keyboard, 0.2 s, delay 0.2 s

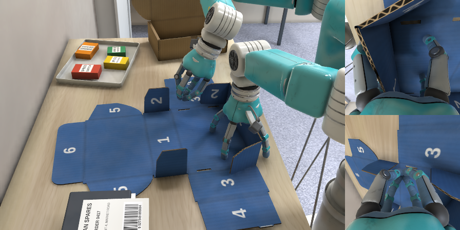R 30 522 765, -41 91 -6, 75 30 -59, 3, tips 0 -9 124, 9 0 124, 0 8 124, -9 0 124. L 157 556 626, 0 100 -2, -63 -1 -78, 117, tips 0 60 127, 71 0 123, 0 -70 123, -71 0 123. Base. Camera 573, 0 61 79, 100 0 0

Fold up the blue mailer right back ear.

R> x3 thumb 0 3 -3 index -7 0 -5 middle 0 -7 -5 ring 7 0 -4 L> z5 thumb 0 9 -2 index 2 0 0 ring -2 0 0
